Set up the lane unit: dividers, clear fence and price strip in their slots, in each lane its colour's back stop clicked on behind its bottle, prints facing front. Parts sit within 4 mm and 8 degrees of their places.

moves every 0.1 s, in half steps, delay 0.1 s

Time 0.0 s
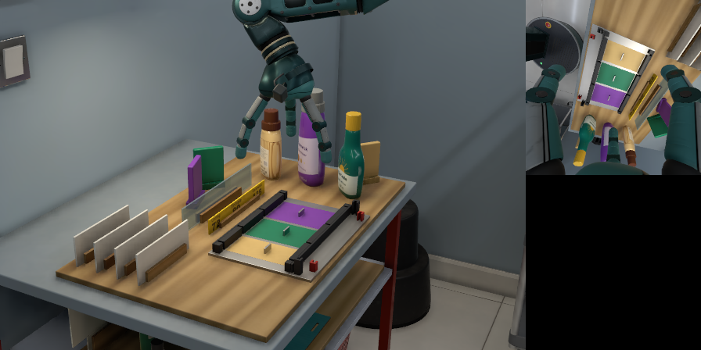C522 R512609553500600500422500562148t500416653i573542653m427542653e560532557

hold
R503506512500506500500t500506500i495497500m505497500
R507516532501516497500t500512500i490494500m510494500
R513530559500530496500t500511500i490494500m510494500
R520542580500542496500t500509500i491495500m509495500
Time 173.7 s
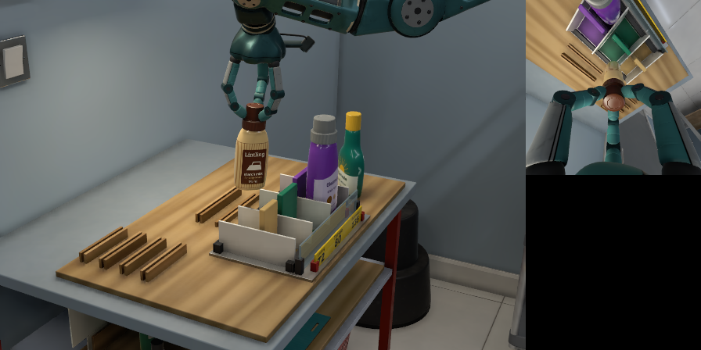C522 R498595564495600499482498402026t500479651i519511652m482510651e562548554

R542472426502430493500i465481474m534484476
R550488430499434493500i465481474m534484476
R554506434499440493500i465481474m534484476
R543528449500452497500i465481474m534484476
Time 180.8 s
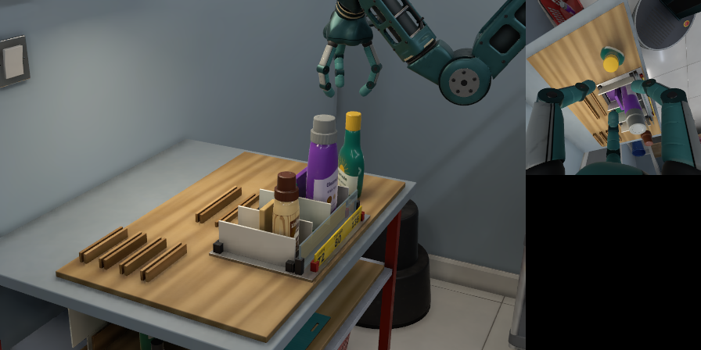C522 R545598610499600502512502401061t500461653i534520653m466519652e595584576

R516536518
R504532505
R500520500
R499506498
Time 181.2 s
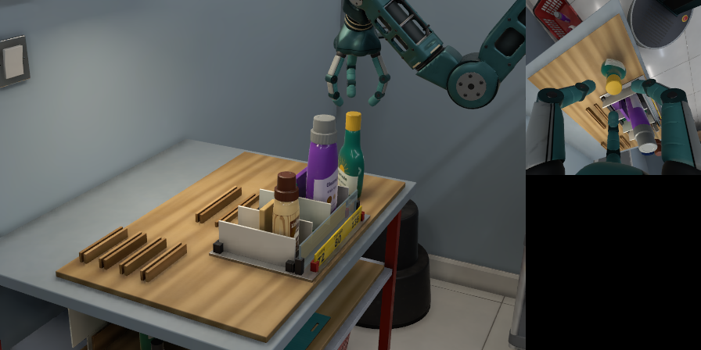C522 R549605615500600500504500400061t500461653i534520653m466519652e599586577

hold
hold
R500514500t500503500i497498500m502499500
R500528497t500506500i495497500m504498500
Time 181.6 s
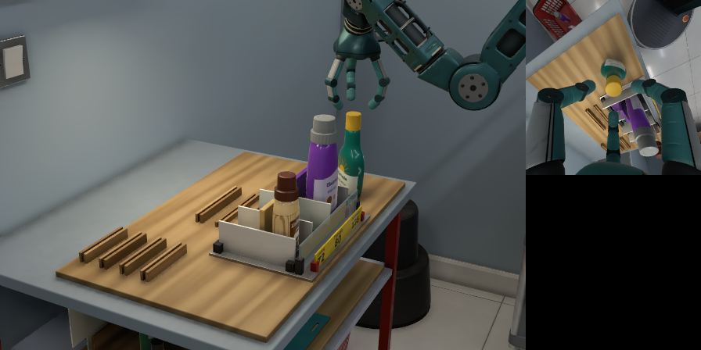C522 R549606615500600500504500400061t500461653i534520653m466519652e600587577

R500536497
R502536499t500506500i495497500m504498500
R500528500t500506500i495497500m504498500
R500518500t500506500m504498500
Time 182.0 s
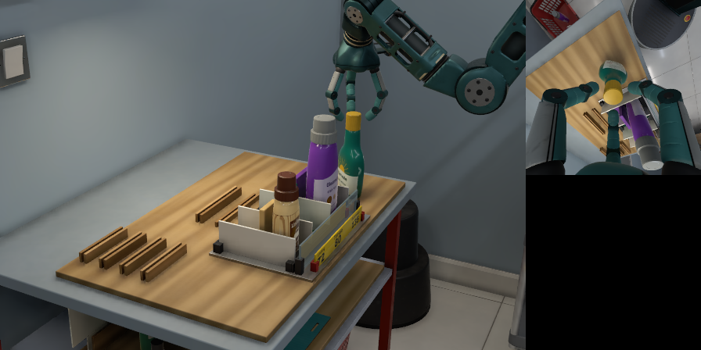C522 R549613615500600500504500400051t500467653i529517653m470517652e603588576

R500508500t500506500i495497500m504498500
Rt500506500i495497500m504498500
Rt500506500m504498500
Rt500506500i495497500m504498500
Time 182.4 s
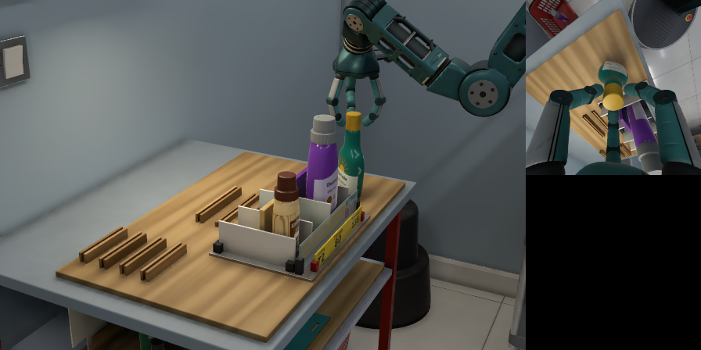C522 R549616615500600500504500400038t500475653i523513653m474515652e604589575

Rt500501500i495497500m504498500
R500500500i495497500m504498500
Ri499500499m504498500
Rt500508497i492495496m507496497
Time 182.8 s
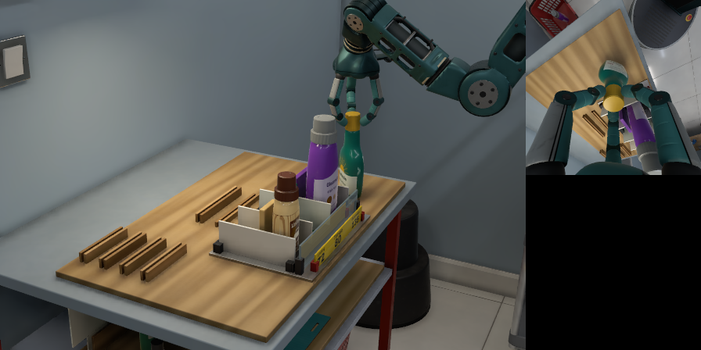C522 R549616615500600500504500400030t500477653i519511653m478513653e604589575

Rt500520491i479488487m520488488
Rt500524488i474485483m525485484
Rt500522489i475485484
hold
